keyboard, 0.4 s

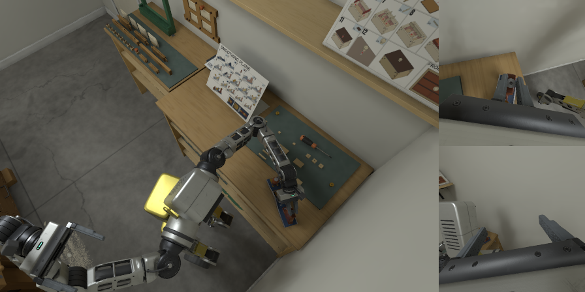R -368 638 31, 92 24 -31, -30 -7 -95, 110. L 255 1180 267, 17 77 -62, -97 0 -26, 19. Base. Camera 1321, -6 88 46, 100 7 0

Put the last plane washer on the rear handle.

L> f3 x3
